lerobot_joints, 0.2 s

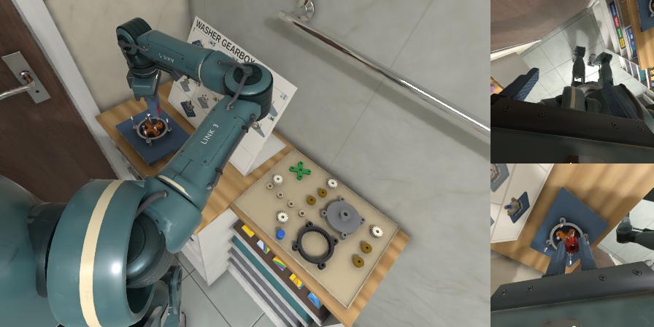R joints 99 33 -98 90 -82 87 -34, 498 -141 143, -1 0 -100, -100 -2 1, 22. L joints 166 54 -110 109 -33 115 -119, 241 243 453, 0 0 -100, 0 -100 0, 110. Torso joints 372. Base. Camera -56 -344 679, 57 -7 -82, -2 -100 8
{"right_j1.pos": 98.5, "right_j2.pos": 33.0, "right_j3.pos": -97.7, "right_j4.pos": 90.3, "right_j5.pos": -82.4, "right_j6.pos": 87.1, "right_j7.pos": -34.3, "right_grip.pos": 20, "left_j1.pos": 166.3, "left_j2.pos": 53.9, "left_j3.pos": -109.9, "left_j4.pos": 109.4, "left_j5.pos": -33.0, "left_j6.pos": 115.5, "left_j7.pos": -118.9, "left_grip.pos": 100, "t1.pos": 371.7, "forward.pos": 0.0, "left.pos": 0.0, "turn_left.pos": 0.0}

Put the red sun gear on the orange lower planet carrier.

{"right_j1.pos": 97.0, "right_j2.pos": 26.7, "right_j3.pos": -97.7, "right_j4.pos": 83.7, "right_j5.pos": -83.3, "right_j6.pos": 86.1, "right_j7.pos": -32.5, "right_grip.pos": 9, "left_j1.pos": 166.3, "left_j2.pos": 53.9, "left_j3.pos": -109.9, "left_j4.pos": 109.4, "left_j5.pos": -32.9, "left_j6.pos": 115.5, "left_j7.pos": -118.8, "left_grip.pos": 100, "t1.pos": 371.7, "forward.pos": 0.0, "left.pos": 0.0, "turn_left.pos": 0.0}
